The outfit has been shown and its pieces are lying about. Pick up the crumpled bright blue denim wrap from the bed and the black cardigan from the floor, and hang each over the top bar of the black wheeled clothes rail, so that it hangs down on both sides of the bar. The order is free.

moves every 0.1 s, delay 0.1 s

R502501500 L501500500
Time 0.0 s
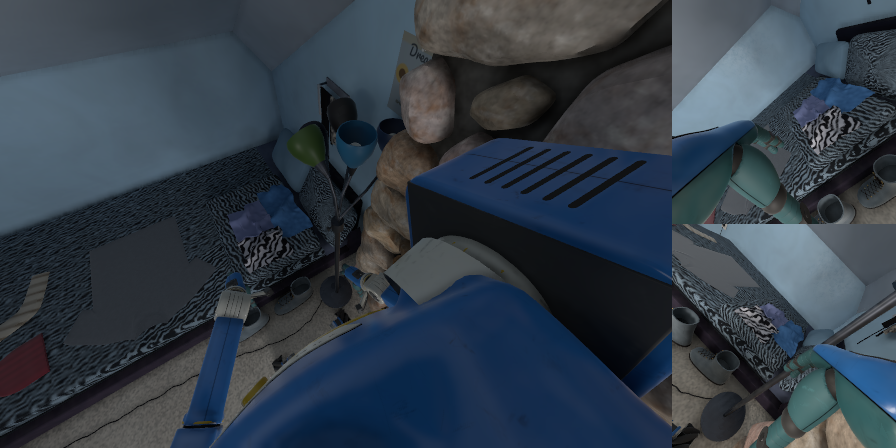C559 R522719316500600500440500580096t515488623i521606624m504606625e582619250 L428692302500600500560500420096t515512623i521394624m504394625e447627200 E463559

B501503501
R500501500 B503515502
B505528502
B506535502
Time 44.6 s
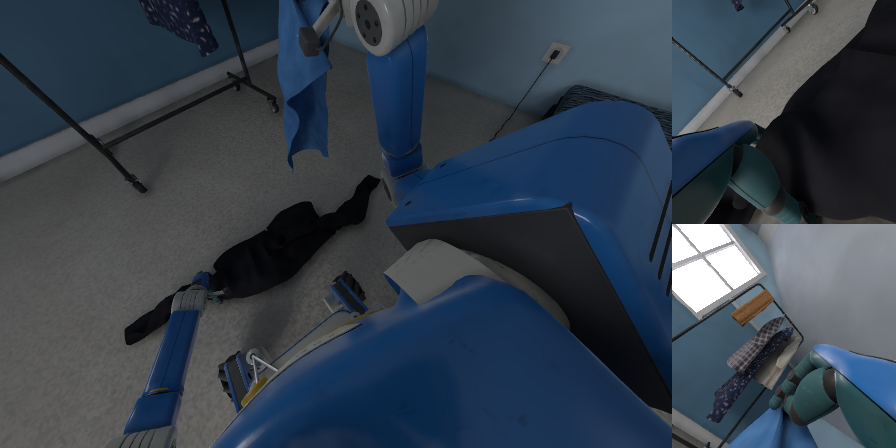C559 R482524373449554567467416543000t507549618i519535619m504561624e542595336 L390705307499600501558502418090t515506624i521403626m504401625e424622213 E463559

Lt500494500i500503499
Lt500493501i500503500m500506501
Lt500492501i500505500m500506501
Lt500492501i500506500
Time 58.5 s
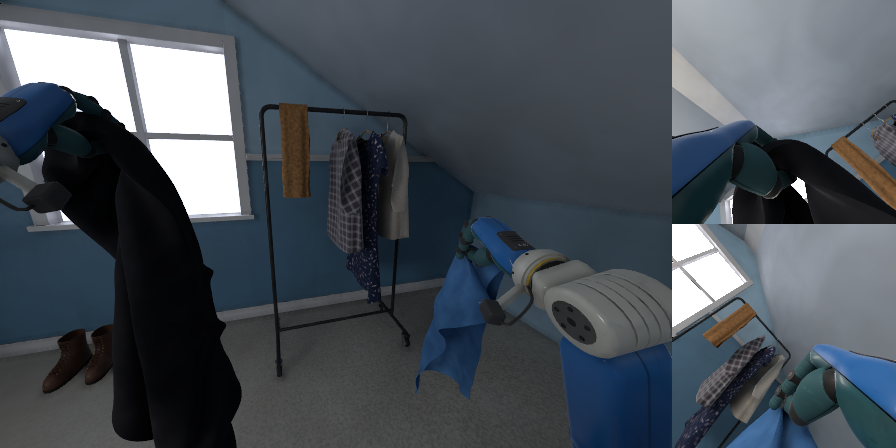C514 R564539352496554584497416554000t507549618i519534619m504561624e594612289 L417490342496524597501597476002t517457622i523442627m505438625e387579284 E497514

R500476499e500478501 L500474498e501477501
R501477499e500479500 L500475498e501478501
R501477498e500479499 L501476498e501479501
R501477498e499479499 L501476498e501479500
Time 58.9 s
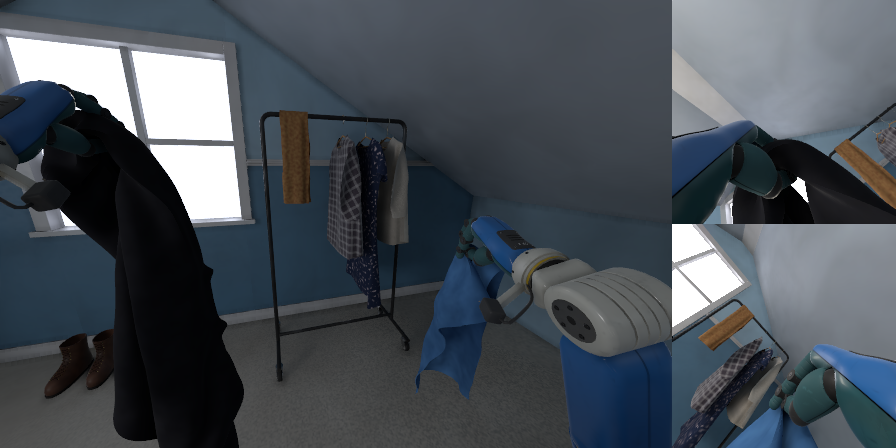C514 R564539352496554584497416554000t507549618i519534619m504561624e594610289 L416489342496524597501597476002t517457622i523442627m505438625e387578284 E497514

R500476498e499478499 L501476498e501479500
R501475498e500477500 L501475498e500478500
R501475498e500477500 L501474498e501477501
R501477498e500479499 L501476498e501479500
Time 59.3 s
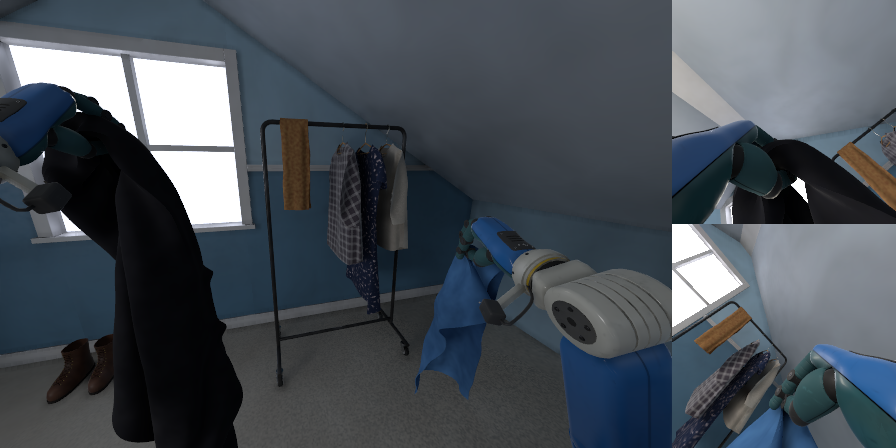C514 R564539352496554584497416554000t507549618i519534619m504561624e594610289 L416490342496524597501597476002t517457622i523442627m505438625e387578284 E497514

R501480499e499482496 L501479498e501482499
R500484499e499486495 L501483498e501486499
R500488498e499490497 L501487498e501490500
R501492498e500493499 L500491498
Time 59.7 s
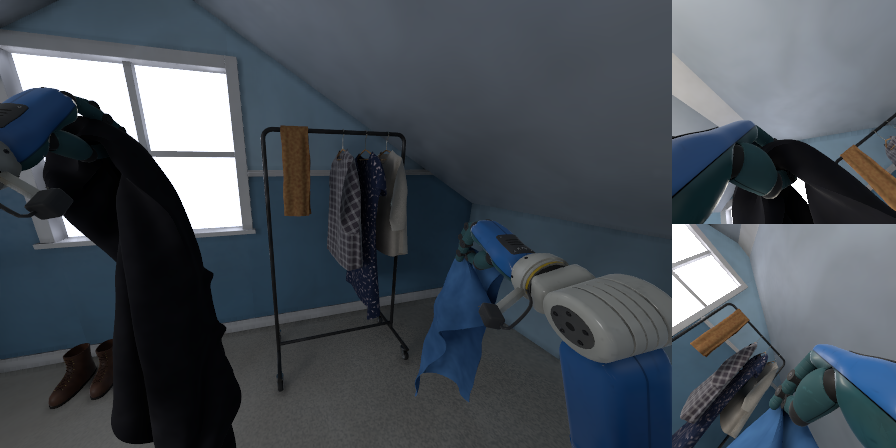C514 R564541352496554584497416554000t507549618i519534619m504561624e594613288 L417491342496524597501597476002t517457622i523442627m505438625e387580283 E497514

R501495499
hold
hold
L501496498
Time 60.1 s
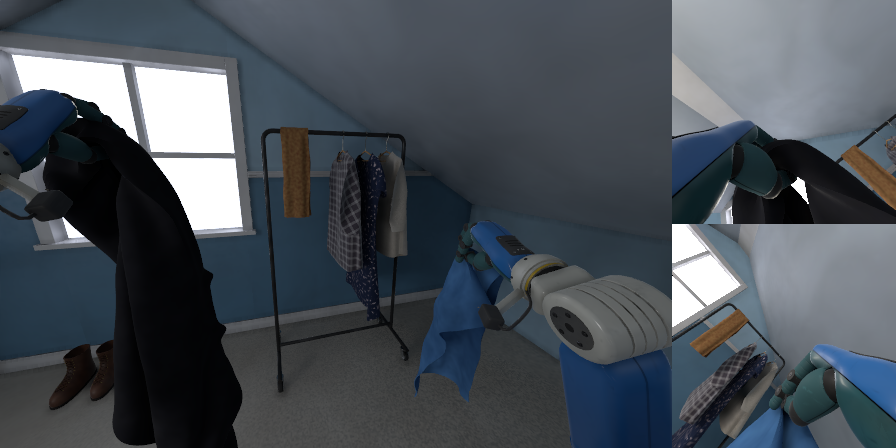C514 R564541352496554584497416554000t507549618i519534619m504561624e594612288 L416492342496524597501597476002t517457622i523442627m505438625e387580283 E497514

hold
hold
hold
hold
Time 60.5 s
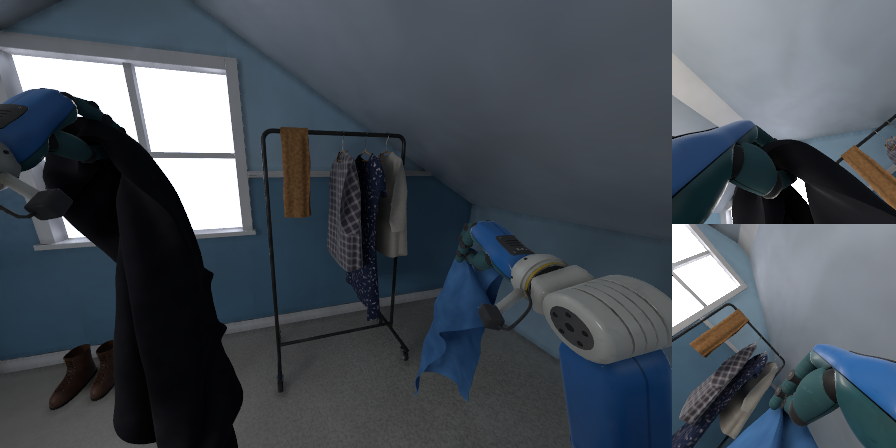C514 R564541352496554584497416554000t507549618i519534619m504561624e594612288 L416491342496524597501597476002t517457622i523442627m505438625e387580283 E497514

hold
R501497498 L501496498
R501494498e500496500 L501493498e501496501
R501490498e500492500 L501490498e501492501
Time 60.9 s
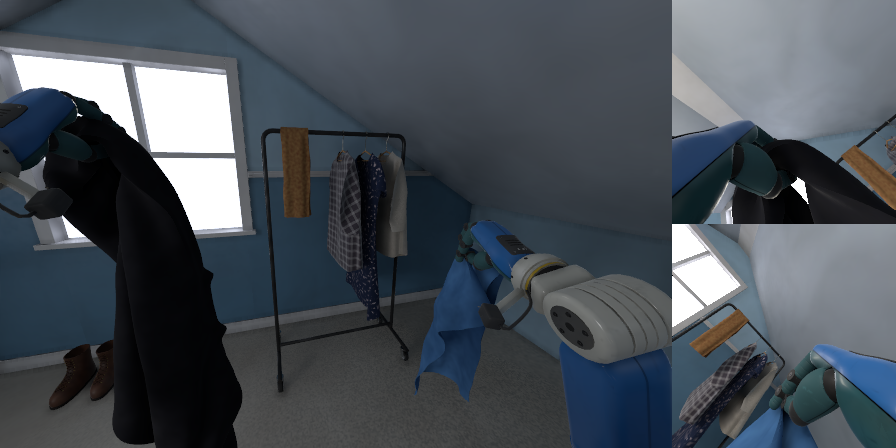C514 R564540352496554584497416554000t507549618i519534619m504561624e594612288 L416491342496524597501597476002t517457622i523442627m505438625e387579283 E497514

R501486498e499488500 L501486497e501489500
R501484498e499486500 L501483497e501486500
R501480498e500482500 L501479498e501482500
R501477498e500479500 L501476498e501479501
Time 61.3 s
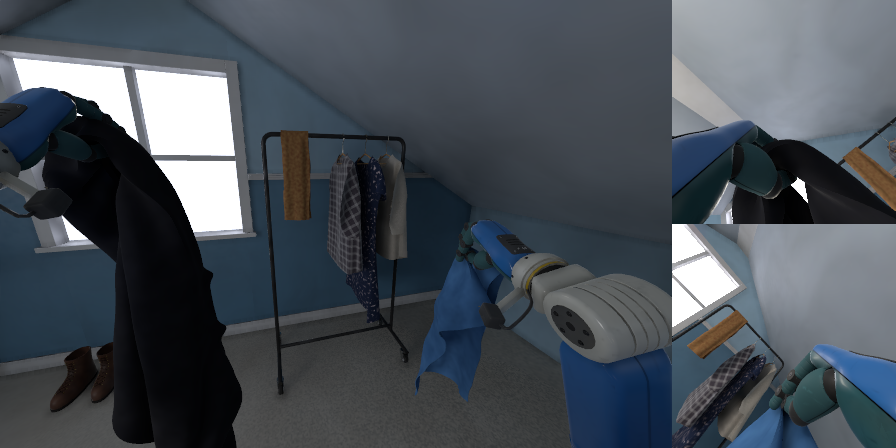C514 R564540352496554584497416554000t507549618i519534619m504561624e594612288 L416491342496524597501597476002t517457622i523442627m505438625e387579283 E497514

R501474498e500476501 L501473498e501476501
R501471498e500473503 L501470498e501473502
R501471498e500473503 L501470498e500473502
R501472499e500474502 L501472497e500475501
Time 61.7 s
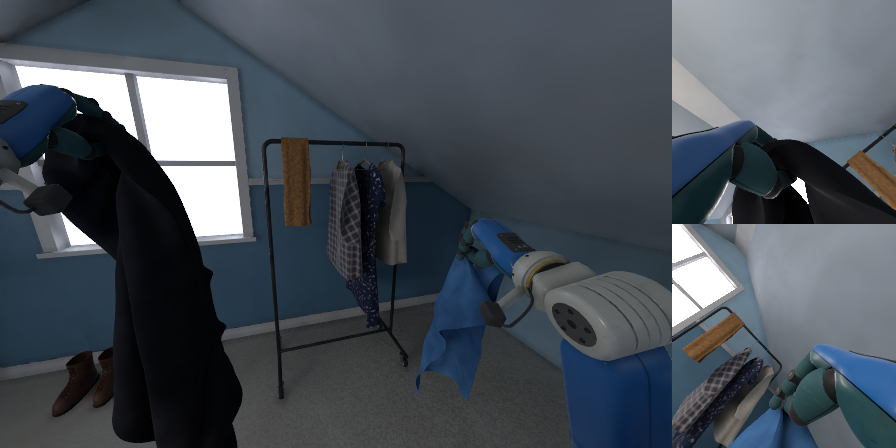C514 R564539352496554584497416554000t507549618i519534619m504561624e594612289 L416490342496524597501597476002t517457622i523442627m505438625e387580283 E497514

R500474499e500476501 L501473497e501476501
R500475498e500477500 L501474497e501477501
R501475498e500477500 L501474498e501478501
R501475498e500477500 L501475498e501478500
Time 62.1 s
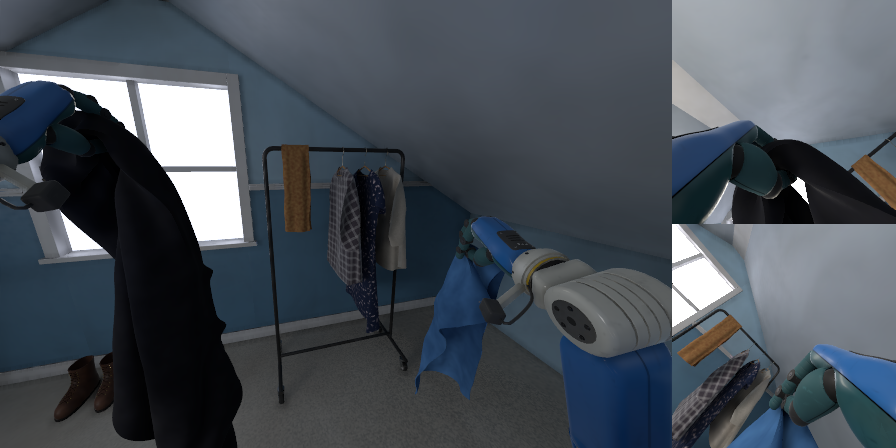C514 R564539352496554584497416554000t507549618i519534619m504561624e594610289 L416489342496524597501597476002t517457622i523442627m505438625e387578283 E497514

R501477498e499479499 L501476498e501479500
R501476498e499478500 L501475498e501478500
R501475498e500477501 L501474498e501477501
R501477498e500478500 L501476497e501479501
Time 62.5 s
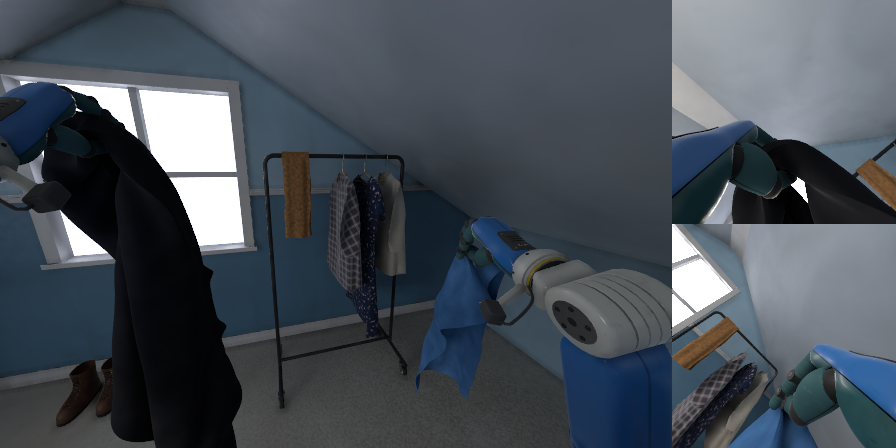C514 R564539352496554584497416554000t507549618i519534619m504561624e594612289 L416489342496524597501597476002t517457622i523442627m505438625e387579283 E497514

R501478498e500480499 L501478497e501481500
R501476498e499478500 L501476498e501479500
R500475498e499477500 L501474498e501477501
R500474498e500476500 L501473498e501476501
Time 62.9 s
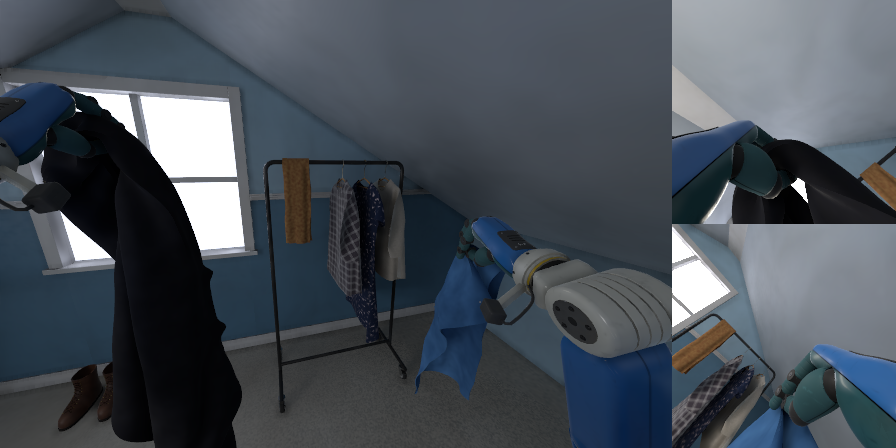C514 R564539352496554584497416554000t507549618i519534619m504561624e594612289 L416490342496524597501597476002t517457622i523442627m505438625e387579283 E497514

R501475498e500477499 L501474497e501477501
R501474498e500476500 L501473497e500476501
R501476498e500478500 L501474497e500477500
R501476498e500478500 L501475498e501478501
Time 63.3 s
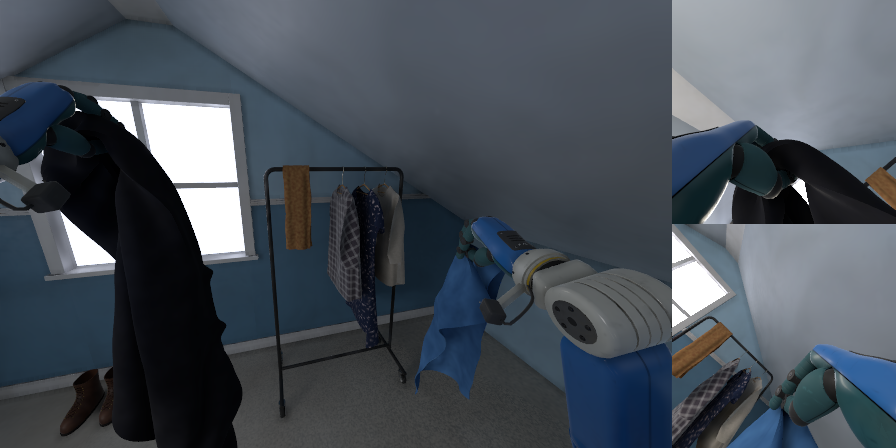C514 R564539352496554584497416554000t507549618i519534619m504561624e594610289 L416489342496524597501597476002t517457622i523442627m505438625e387578283 E497514

R501477498e499479499 L501476498e501479501
R501475498e499477500 L501475498e501478501
R501476498e500478500 L501475497e500478500
R501476498e500478500 L501476497e501479501
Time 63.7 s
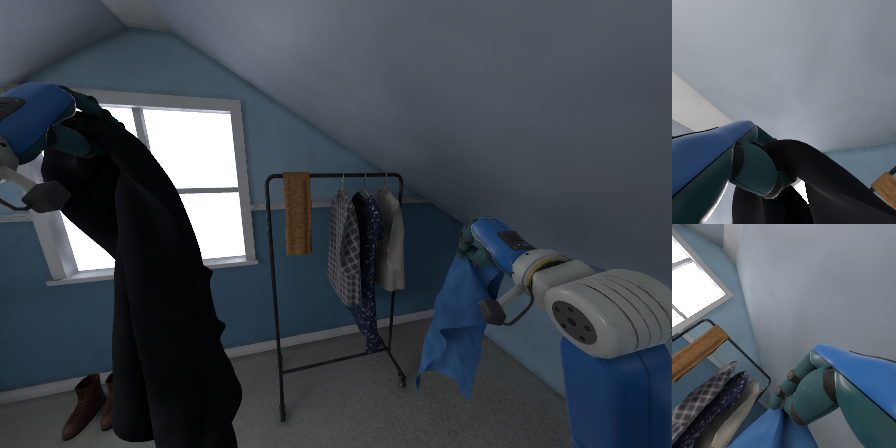C514 R564539352496554584497416554000t507549618i519534619m504561624e594610289 L416490342496524597501597476002t517457622i523442627m505438625e387578283 E497514

R501476498e500478500 L501475497e501478501
R501476498e499478500 L501475498e501478501
R501476498e500478500 L501475498e501478501
R501476498e500478500 L501475498e501478501
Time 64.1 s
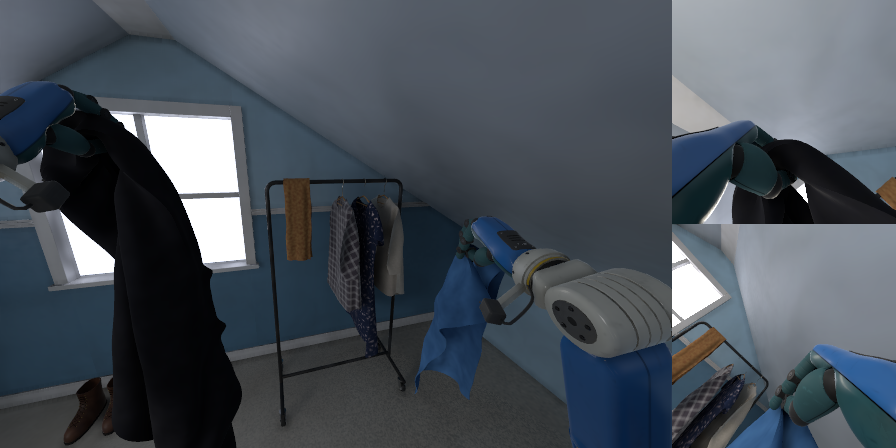C514 R564539352496554584497416554000t507549618i519534619m504561624e594612289 L416489342496524597501597476002t517457622i523442627m505438625e387579283 E497514

R501476498e500478500 L501475497e501478501
R501476498e499478500 L502475497e500478500
R501477497e499479499 L502477497e501480500
R501475497e500477500 L501474498e501477501
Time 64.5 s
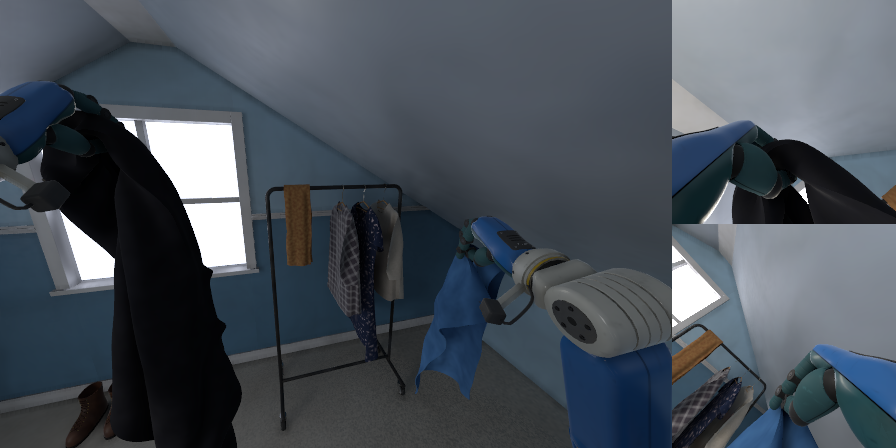C514 R564539352496554584497416554000t507549618i519534619m504561624e594612289 L417489342496524597501597476002t517457622i523442627m505438625e387579283 E497514

R501475498e500477500 L501474497e501478501
R501475498e500477500 L501474497e501477501
R501476498e499478499 L501476497e501479500
R501476498e499478499 L501475498e501478500
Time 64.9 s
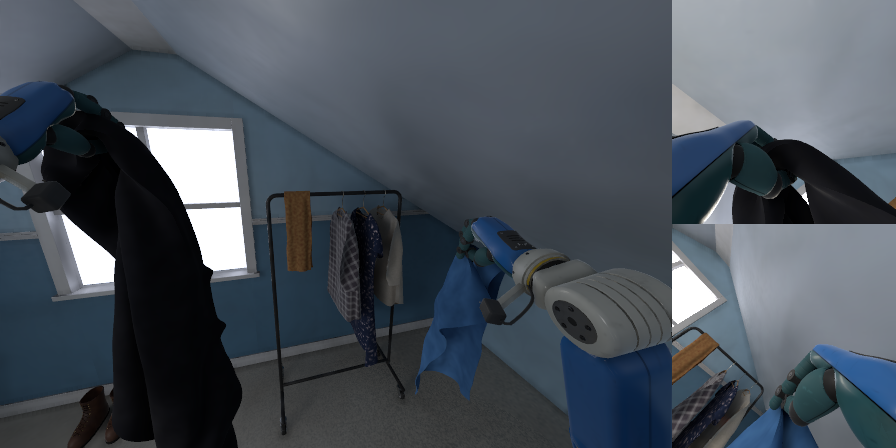C514 R564539352496554584497416554000t507549618i519534619m504561624e594612289 L416490342496524597501597476002t517457622i523442627m505438625e387579283 E497514

R501476498e499478499 L501475497e501478500
R501478498e500480498 L501477497e501480500
R501481497e499483496 L501481497e501484499
R501485497e499487497 L501484498e501487500
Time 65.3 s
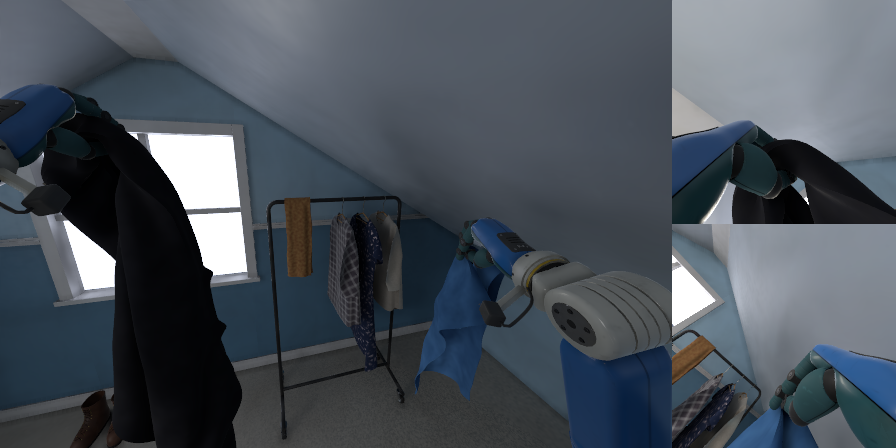C514 R564540352496554584497416554000t507549618i519534619m504561624e594612288 L416491342496524597501597476002t517457622i523442627m505438625e387579283 E497514

R501489498e499491498 L501488498e500491501
R501493498 L501492498
hold
hold
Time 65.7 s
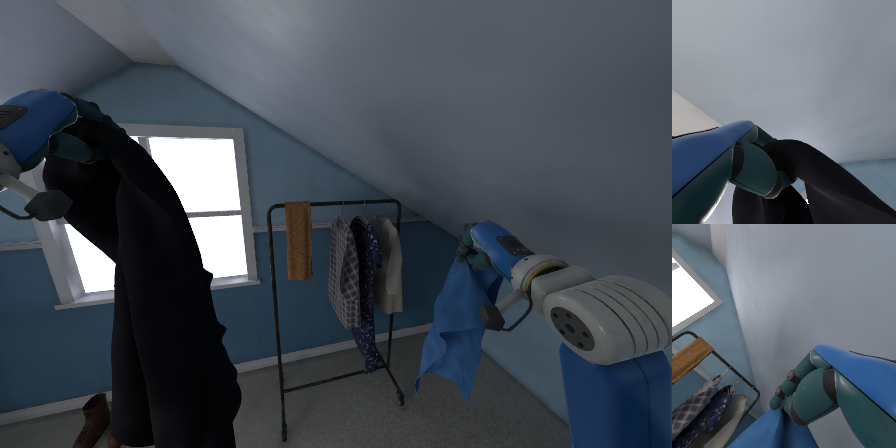C514 R564541352496554584497416554000t507549618i519534619m504561624e594612288 L416491342496524597501597476002t517457622i523442627m505438625e387580283 E497514

hold
hold
hold
hold
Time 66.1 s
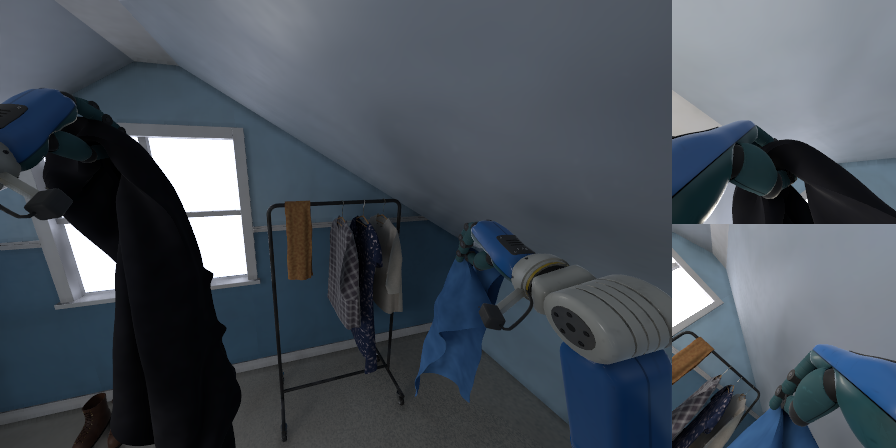C514 R564541352496554584497416554000t507549618i519534619m504561624e594612288 L416491342496524597501597476002t517457622i523442627m505438625e387580283 E497514

hold
hold
hold
hold
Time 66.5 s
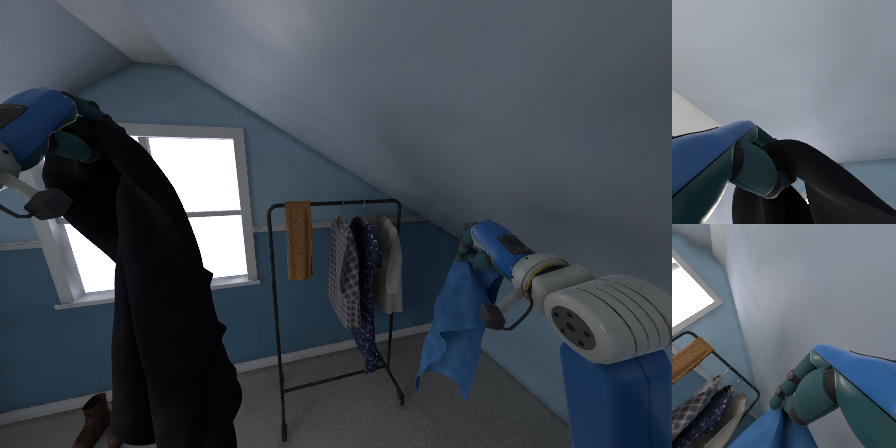C514 R564541352496554584497416554000t507549618i519534619m504561624e594612288 L416491342496524597501597476002t517457622i523442627m505438625e387580283 E497514

hold
hold
hold
hold
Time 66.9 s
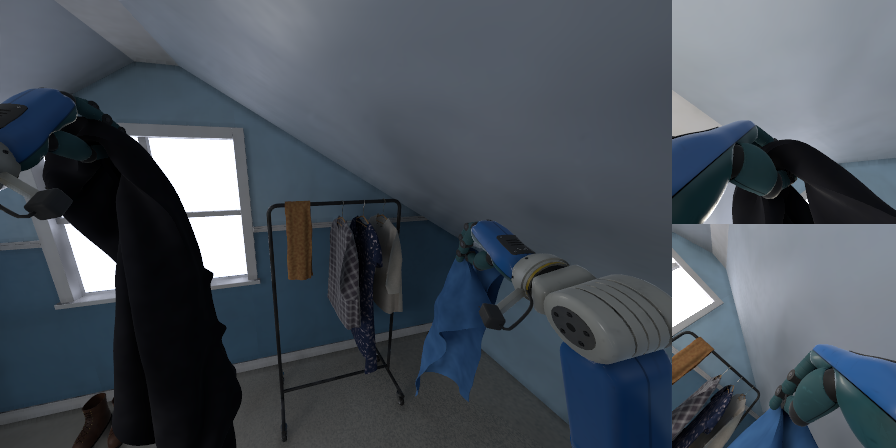C514 R564541352496554584497416554000t507549618i519534619m504561624e594612288 L416491342496524597501597476002t517457622i523442627m505438625e387579283 E497514

B501500500
B505500501
B510501502
B516501503
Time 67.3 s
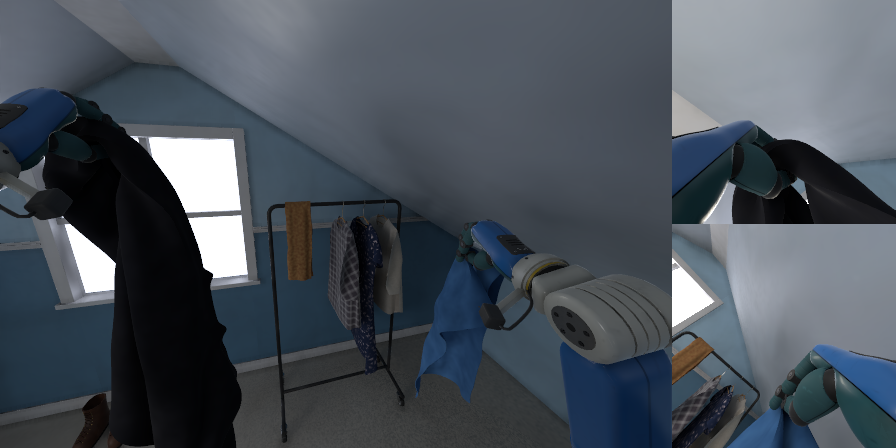C514 R564540352496554584497416554000t507549618i519534619m504561624e594612289 L416491342496524597501597477002t517457622i523442627m505438625e387580284 E497514

B522501503
B529501504
B534501505
B539502506
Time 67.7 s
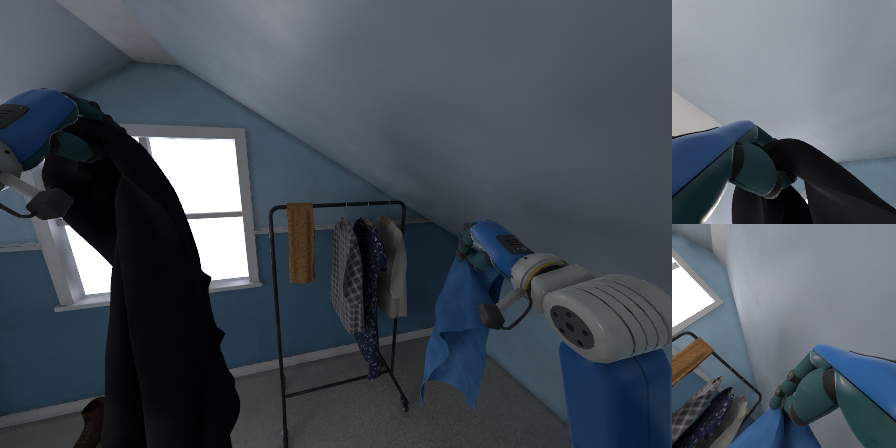C514 R564540353496554584497416554000t507549618i519534619m504561624e594612289 L416491342496524597501597476002t517457622i523442627m505438625e387580284 E497514

R501499500 B544502507
B549502508
B553502509
B557503509
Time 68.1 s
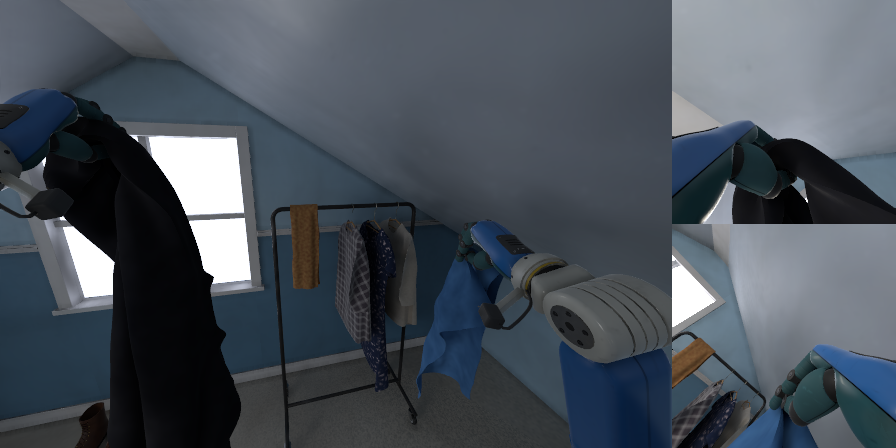C514 R564540353496554584497416554000t507549618i519534619m504561624e594612288 L416491342496524597501597476002t517457622i523442627m505438625e387580283 E497514

B562503510
B565503510
B568503510
B571504511
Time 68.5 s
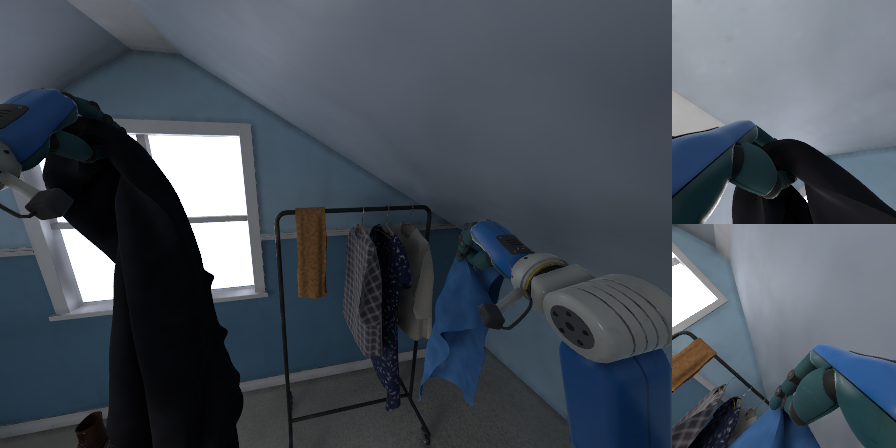C514 R564541352496554584497416554000t507549618i519534619m504561624e594612288 L416491342496524597501597476002t516457622i523442627m505438625e387580283 E497514

B573504512
B575504512
B576503512
B577504512
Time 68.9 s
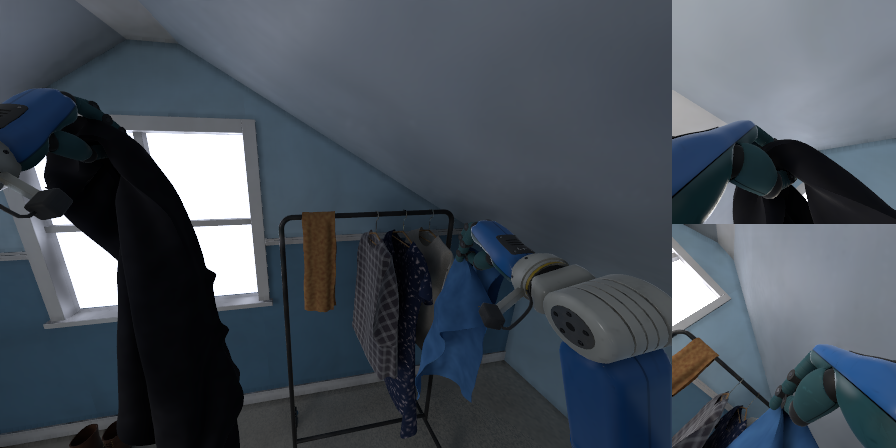C514 R564541352496554584497416554000t507549618i519534619m504561624e594612284 L416491342496524597501597476002t516457622i523442627m505438625e387580279 E497514

B577504512
B578504512
B578504512
B576504512
